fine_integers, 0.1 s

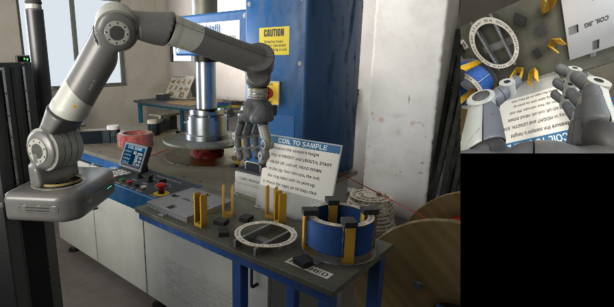R 612 149 203, -3 2 -100, -55 84 3, 62, tips 0 -44 176, 30 41 178, 0 41 178, -30 41 178. Base. Camera 712 -1057 496, -14 96 -23, 99 14 -1
61236,14929,20319,8903,-29892,-455,6152,0,-4362,17598,3035,4134,17784,0,4120,17780,-3034,4133,17783,0,0,0

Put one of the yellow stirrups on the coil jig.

64259,16142,20193,12603,-28509,-543,6232,0,-4410,17604,3034,4171,17789,0,4156,17784,-3034,4171,17789,0,0,2
